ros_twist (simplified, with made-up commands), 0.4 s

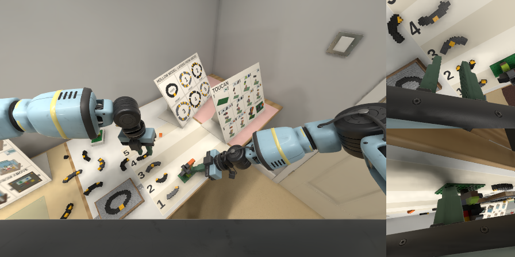R 417 -12 19, 9 74 -66, -99 12 0, 0. L 441 191 125, 0 0 -100, -3 -100 0, 30. Base. Head 0 48. Camera 145 0 592, 67 0 -74, 0 -100 0

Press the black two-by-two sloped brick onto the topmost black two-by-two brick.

right_twist: {linear: {x: 0.000, y: 0.000, z: 0.000}, angular: {x: 0.00, y: 0.00, z: 0.00}}
right_gripper: {position: 0.001}
left_twist: {linear: {x: 0.024, y: 0.229, z: 0.000}, angular: {x: 0.00, y: -0.01, z: 1.00}}
left_gripper: {position: 0.030}
cmd_vel: {linear: {x: 0.000, y: 0.000}, angular: {z: 0.000}}
head: {pan: 0.00, tilt: 0.00}
